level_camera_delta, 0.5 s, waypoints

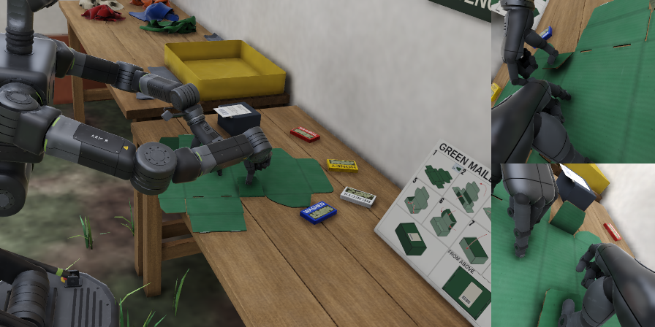R 87 826 1411, 2 99 15, 14 -16 98, 29, tips 16 16 107, 16 77 107, 6 44 74, -10 40 66, -22 39 60. L -51 838 1470, 1 100 -1, -82 1 58, 73, tips 15 15 121, 15 -103 124, 6 -43 74, -10 -40 66, -22 -39 60. Base. Camera 851, 4 49 87, 100 -9 0

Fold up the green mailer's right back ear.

R499509507499501499499t500500500i500500500m500500500r500500500l500500500 L497515501501501501485t501493501i500512503m500500500r500500500l500500500 B500500500
